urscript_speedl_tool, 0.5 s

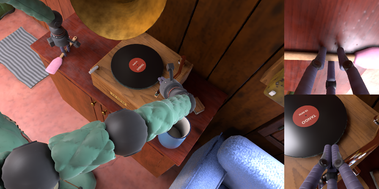R 157 868 497, -20 64 74, 75 -38 53, 2. L -333 1058 760, 0 100 0, 12 0 -99, 25. Camera 1071, 7 90 44, 100 -8 0

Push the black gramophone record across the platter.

speedl(in_tool([0.066, -0.017, 0.040, 0.00, 0.00, 0.00]), a=5) # right
rq_move(255) # right
speedl(in_tool([0.003, 0.010, -0.109, 0.04, 0.07, 0.26]), a=5) # left
rq_move(255) # left
